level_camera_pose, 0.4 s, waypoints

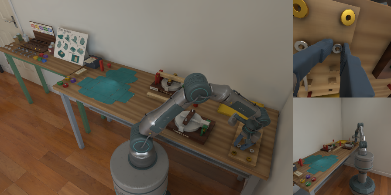R 496 954 759, -17 98 13, -77 -21 61, 22. Base. Camera 987, -1 62 78, 100 2 0
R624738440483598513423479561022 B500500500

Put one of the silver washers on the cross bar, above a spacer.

R622729442483598513423479561018
